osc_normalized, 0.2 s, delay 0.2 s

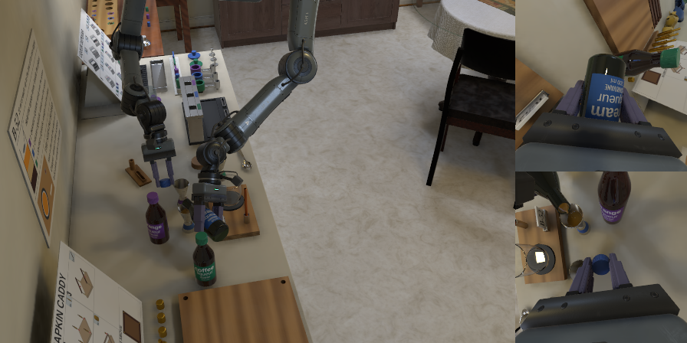R 488 -96 110, 38 22 -90, 44 -90 -3, 31. L 638 81 90, 69 10 -71, 67 -45 59, 61. Base. Camera 1776 506 1251, -76 -18 -62, -22 98 -3

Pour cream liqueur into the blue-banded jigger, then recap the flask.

[0.000, 0.000, 0.000, 0.000, 0.000, 0.000, 0.58, -0.001, -0.007, -0.040, -0.081, 0.062, 0.000, 0.15, 0.000, 0.000, 0.000]
